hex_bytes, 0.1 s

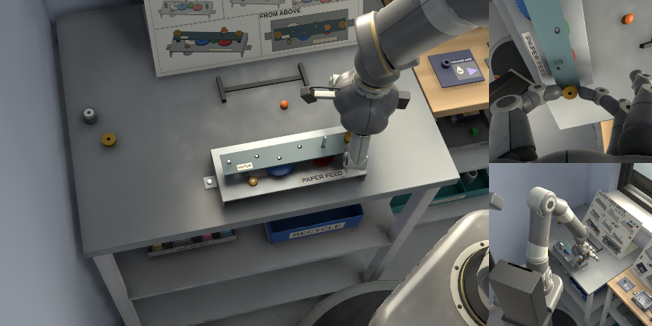R 219 941 574, 0 100 5, 7 -5 100, 27, tips 0 -27 157, 30 107 169, 0 23 158, -30 107 170. Base. Camera 1004, 3 87 49, 100 -4 0

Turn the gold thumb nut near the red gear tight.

8057FF7FF7FF81A58BD3080080080080081C7E88008008008008357DB800800800
